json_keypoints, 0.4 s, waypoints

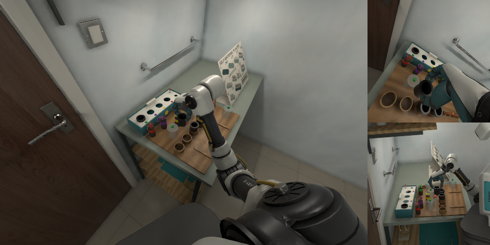R 484 -258 173, 3 1 -100, 95 30 3, 42, tips 15 17 124, 24 73 126, 7 74 126, -9 40 60, -21 40 55. Base. Head -28 45. Camera 87 -43 623, 59 -33 -74, -47 -88 2
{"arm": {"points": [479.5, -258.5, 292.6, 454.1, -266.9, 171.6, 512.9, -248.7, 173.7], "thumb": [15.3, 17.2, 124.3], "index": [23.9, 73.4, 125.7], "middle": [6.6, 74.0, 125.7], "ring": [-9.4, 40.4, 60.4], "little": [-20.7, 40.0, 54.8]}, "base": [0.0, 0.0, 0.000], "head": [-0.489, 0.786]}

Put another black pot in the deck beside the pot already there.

{"arm": {"points": [579.0, -213.1, 296.6, 561.9, -222.2, 175.9, 603.8, -200.9, 177.5], "thumb": [16.8, 35.3, 120.5], "index": [22.8, 64.9, 124.4], "middle": [6.4, 64.4, 123.3], "ring": [-9.6, 41.3, 56.5], "little": [-21.0, 40.8, 52.1]}, "base": [-0.1, -0.2, 0.000]}
